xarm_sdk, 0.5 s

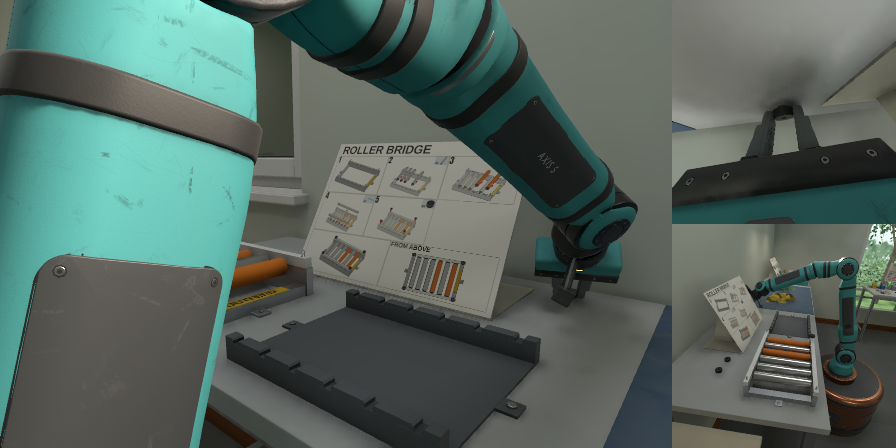R 813 -290 16, 72 -1 -69, 2 100 0, 25. Camera 14 -207 248, 91 39 -16, 39 -92 -1
arm.set_servo_cartesian([813.2, -289.5, 16.4, -179.9, 46.0, 179.2])
arm.set_gripper_position(194)

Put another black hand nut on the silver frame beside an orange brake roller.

arm.set_servo_cartesian([796.2, -290.5, 48.2, -179.8, 46.0, 179.2])
arm.set_gripper_position(0)
